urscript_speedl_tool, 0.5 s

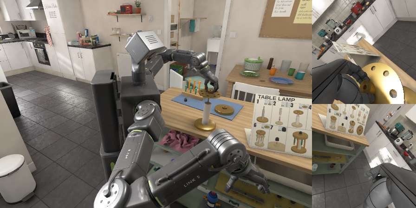R 252 453 343, 0 100 0, 99 0 16, 81, tips 13 -10 103, 18 89 104, 3 90 105, -11 90 102, -24 88 86. L 322 404 960, 0 100 1, -85 -1 53, 21, tips 13 -22 104, 21 -55 106, 6 -56 105, -9 -35 47, -18 -35 43. Base. Camera 1476, 0 45 89, 100 1 0

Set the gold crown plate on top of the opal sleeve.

speedl(in_tool([0.001, 0.000, 0.000, 0.00, 0.00, 0.00]), a=5) # right
rq_move(0) # right
set_thumb([0.000, 0.000, 0.000]) # right
set_index([0.000, 0.000, 0.000]) # right
set_middle([0.000, 0.000, 0.000]) # right
set_ring([0.000, 0.000, 0.000]) # right
set_little([0.000, 0.000, 0.000]) # right
speedl(in_tool([-0.001, 0.000, 0.003, 0.01, 0.01, 0.02]), a=5) # left
rq_move(233) # left
set_thumb([0.000, 0.000, 0.000]) # left
set_index([0.000, 0.000, 0.000]) # left
set_middle([0.000, 0.000, 0.000]) # left
set_ring([0.000, 0.000, 0.000]) # left
set_little([0.000, 0.000, 0.000]) # left
set_base([0.000, 0.000, 0.000])
